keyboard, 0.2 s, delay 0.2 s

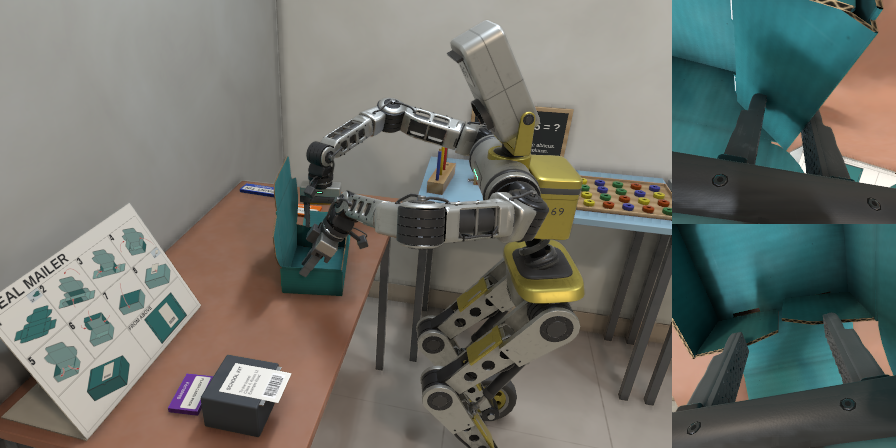R -42 723 1373, -1 100 -1, -100 -1 9, 64. L -74 728 1148, -53 84 8, -8 4 -100, 30. Base. Camera 1565, 0 47 88, 100 0 0

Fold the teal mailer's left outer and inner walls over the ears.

R> x1 L> z2
